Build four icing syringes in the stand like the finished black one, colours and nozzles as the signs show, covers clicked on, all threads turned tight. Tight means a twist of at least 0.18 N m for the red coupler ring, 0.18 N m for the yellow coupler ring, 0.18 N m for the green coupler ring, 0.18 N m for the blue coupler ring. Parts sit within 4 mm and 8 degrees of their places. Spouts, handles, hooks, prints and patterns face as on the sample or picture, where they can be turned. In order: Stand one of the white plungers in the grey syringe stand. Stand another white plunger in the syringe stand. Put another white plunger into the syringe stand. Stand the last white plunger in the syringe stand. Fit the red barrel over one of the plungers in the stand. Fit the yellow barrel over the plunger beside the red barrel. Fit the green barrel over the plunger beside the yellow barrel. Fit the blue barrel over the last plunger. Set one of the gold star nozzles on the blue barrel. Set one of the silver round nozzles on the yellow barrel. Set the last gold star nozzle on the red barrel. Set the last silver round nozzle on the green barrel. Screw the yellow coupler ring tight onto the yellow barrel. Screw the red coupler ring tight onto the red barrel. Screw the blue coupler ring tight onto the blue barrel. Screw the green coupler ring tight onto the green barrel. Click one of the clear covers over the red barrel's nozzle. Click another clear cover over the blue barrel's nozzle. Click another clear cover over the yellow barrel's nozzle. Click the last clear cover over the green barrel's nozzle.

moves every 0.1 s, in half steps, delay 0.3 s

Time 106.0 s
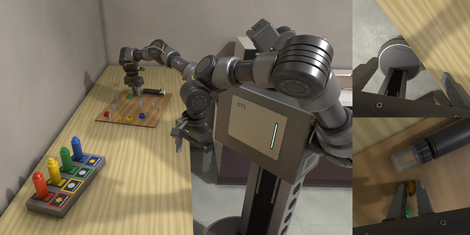C530 R443681642509598520592500460017e483597589 L514634422500600500436500576110e564545385

R491444457500488500500
R485444429500480500500
R478454408500472500500
R476468398500468500500e523442494
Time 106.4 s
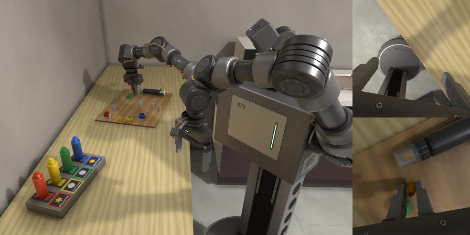C530 R442675640508598520593500462017e484594589 L514634422500600500436500576110e564545385

R473478391497468501500e514450489
R473480391497468501500
R474480392498468499500
R475478391500468500500e491462473
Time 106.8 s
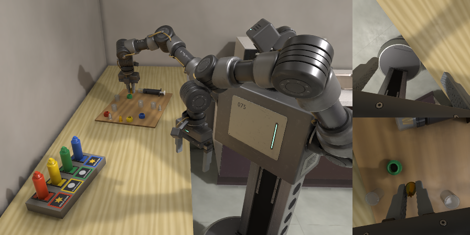C530 R438667621504597522598500482017e490581589 L514634422500600500436500576110e564545385

R474480392500468500500e485462468
R473480390498468499500
R473480390498468499500
R474480392498468499500
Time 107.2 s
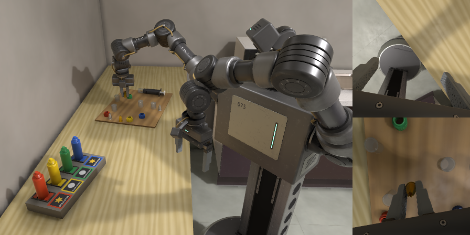C530 R432662598499597523600500504017e490574585 L514634422500600500436500576110e564545385

R473478391497466501500e474466455
R473478391499468502500e472462445
R474478388500468500500e470468444
R475480391498468499500e468478448
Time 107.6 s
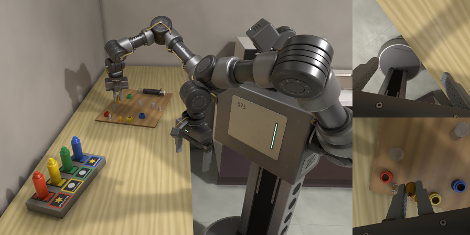C530 R427658575494597521596500528017e486569579 L514634422500600500436500576110e564545385

R473480394498468499500
R474480392498468499500
R473478390497468501500e471486442
R473478390499466502500
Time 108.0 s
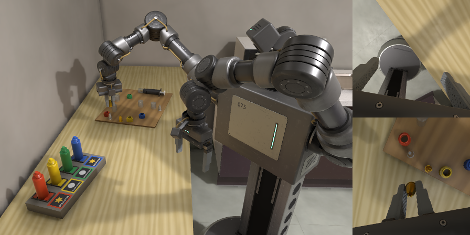C530 R421654552489597520587500549017e479562567 L514634422500600500436500576110e564545385

R474478392500466500500
R474478392500468500500
R473480391497468501500
R473480390497468501500e477498436
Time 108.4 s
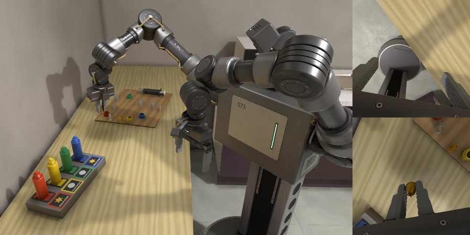C530 R416650530485597517573500569017e473558554 L514634422500600500436500576110e564545385

R475478391498468499500e473510439
R474478392500468500500e470516440
R475484395500468500500e472518436
R478490399500470500500e476518434
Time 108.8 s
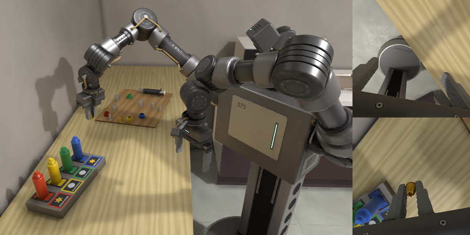C530 R410645507482598512555500584017e468555538 L514634422500600500436500576110e564545385

R481500414499476502500e480518443
R485506434499480502500e482520457
R489506456499486502500e487518473
R492504476498492499500
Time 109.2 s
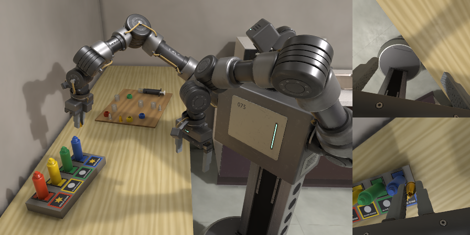C530 R405642485480598508535499594017e463558524 L514634422500600500436500576110e564545385

R497502489
hold
hold
hold
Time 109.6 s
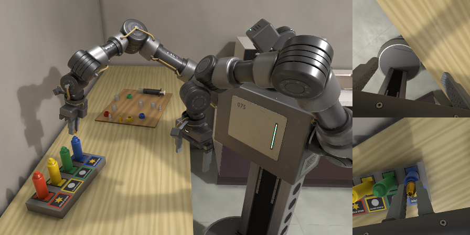C530 R403644477479598506527500596017e460562517 L514634422500600500436500576110e564545385

R502508501
R502516501500502500500
R502518501
R502516501
R503514499
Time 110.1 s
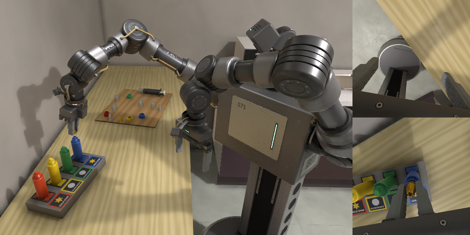C530 R403644477479598506527500596017e460562517 L514634422500600500436500576110e564545385

R500512500
R500506500
hold
hold
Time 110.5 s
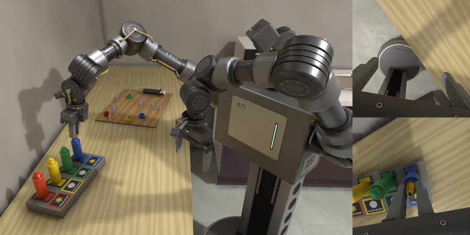C530 R404648477479598506528500596017e459564517 L514634422500600500436500576110e564545385

hold
hold
R500500500500500500516
hold
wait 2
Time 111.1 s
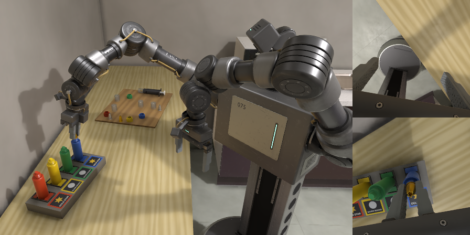C530 R404649477479598506528500596017e458564517 L514634422500600500436500576110e564545385

hold
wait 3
R500476500
R500450500
R502420501
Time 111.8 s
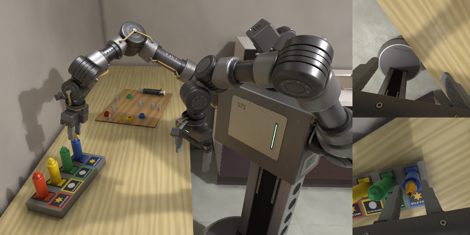C530 R404649477479598506528500596033e458564517 L514634422500600500436500576110e564545385

R508406506
R525412535500504500500
R545438566499506497500
R555474589500508496500
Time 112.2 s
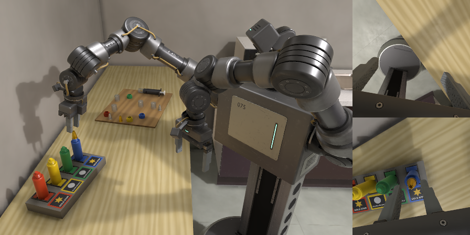C530 R404637477479598506527500596033e461560516 L514634422500600500436500576110e564545385

R562502599498510495500e532488604
R562522599498510495500e534494605
R563530596498508495500e538500601
R565532596499508493500e545502593
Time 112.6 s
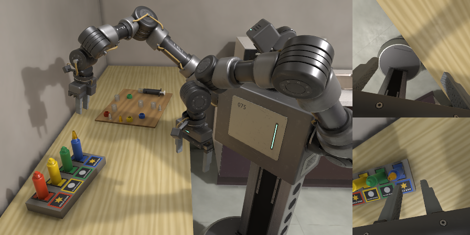C530 R413627491481598506532500595033e468552528 L514634422500600500436500576110e564545385

R565532596499510493500e550502586
R562530597498510495500e553506586
R563530596498510495500e556510583
R563530596498510495500e559512578
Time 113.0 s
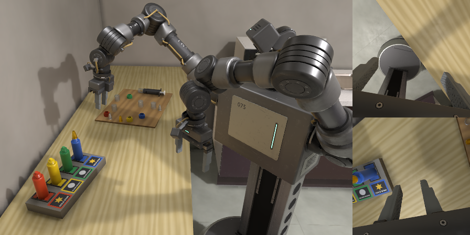C530 R426633511485599505538501593033e476552550 L514634422500600500436500576110e564545385

R562530595500510496500e560518576
R562530595500508496500e565510565
R563530596498508495500e571510559
R562530597498510495500e575516559
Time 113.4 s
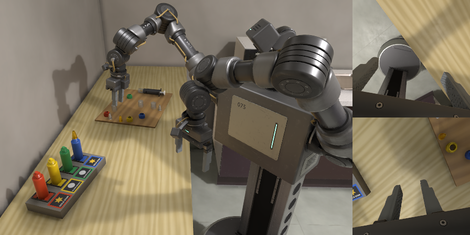C530 R439639532489599504545501590033e488554568 L514634422500600500436500576110e564545385

R562530597498510495500
R562530597500510496500
R563528596500510496500e576524546
R563528596498510495500e576526541
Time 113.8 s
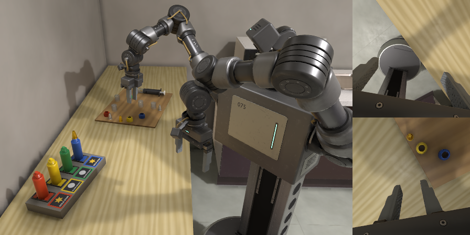C530 R451646551492600503550501586033e503557582 L514634422500600500436500576110e564545385

R561530596498508495500
R561530596498508495500
R562530595498510495500
R558534588499510497500
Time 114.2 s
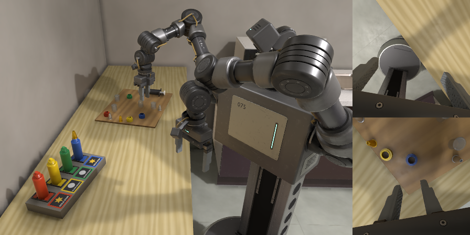C530 R464652571496600502556501583033e520563592 L514634422500600500436500576110e564545385

R552542578499508497500
R535550554
R518554527501502498500
R504544509
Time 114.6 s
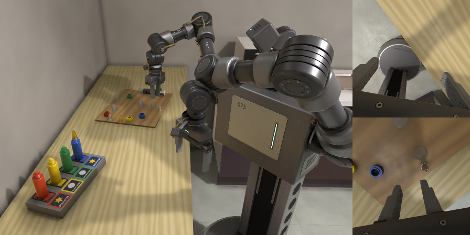C530 R477659590499600500561501579033e534566597 L514634422500600500436500576110e564545385

R499526502
R499510497
R501502498
hold
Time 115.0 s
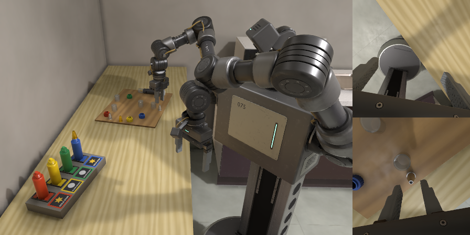C530 R480669596500600500562500578033e536572600 L514634422500600500436500576110e564545385

R500500500
hold
R501506498
R501516498
R500526500
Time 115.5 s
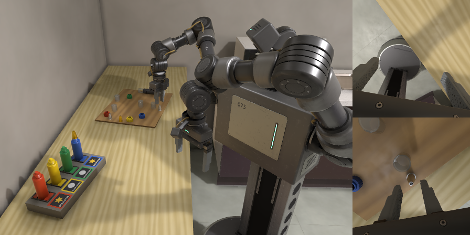C530 R480670596500600500562500578033e535573600 L514634422500600500436500576110e564545385

R500530500
R502530501
R500530500
R501526498
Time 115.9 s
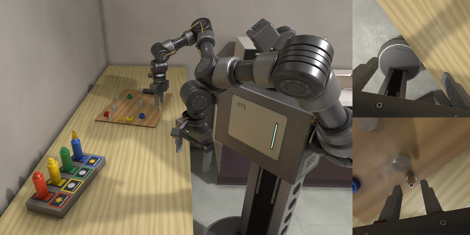C530 R480673596500600500562500578033e534574601 L514634422500600500436500576110e564545385

R500520500
R500512500
hold
hold
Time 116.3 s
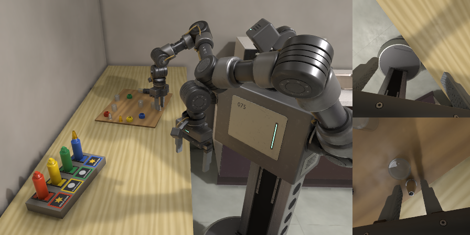C530 R480680596500600500562500578033e533578602 L514634422500600500436500576110e564545385

R501498498500500500467
hold
hold
hold
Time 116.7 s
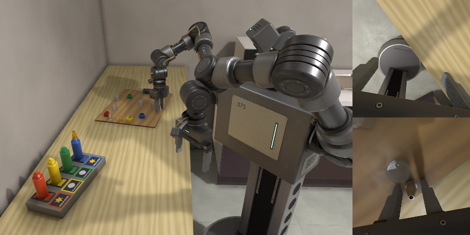C530 R480681596500600500562500578033e532579602 L514634422500600500436500576110e564545385

hold
hold
R497478496e505494498
R489456490
R473436473500498500500
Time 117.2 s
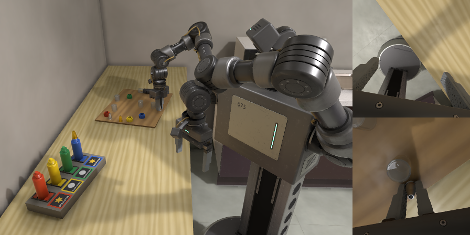C530 R480681596500600500562500578017e532579602 L514634422500600500436500576110e564545385

R457432457
R439444439500496500500
R427460429498496499500
R420470423498496499500
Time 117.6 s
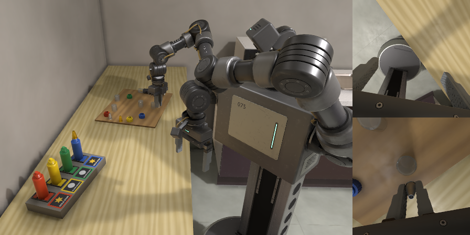C530 R478673593500600500562500578017e532575601 L514634422500600500436500576110e564545385

R420472423500496500500e414494474
R420470423500496500500e414484462
R421470421500494500500e415484459
R422470424e420476450
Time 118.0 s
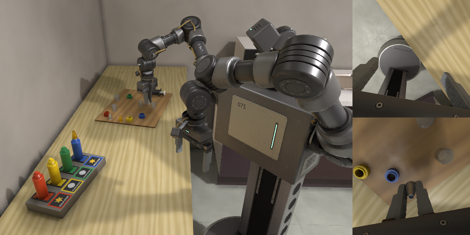C530 R464663580500600500560500580017e518571597 L514634422500600500436500576110e564545385

R422472424499496502500e422480446
R422472424499494502500e423488445
R420470423499494502500e426492439
R420468423499496502500e428486429
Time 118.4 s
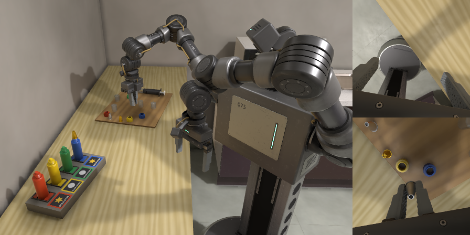C530 R447657564500600501557499582017e500568588 L514634422500600500436500576110e564545385

R422468424499496502500
R422468424499496502500
R422470424499496502500
R420470423499494502500
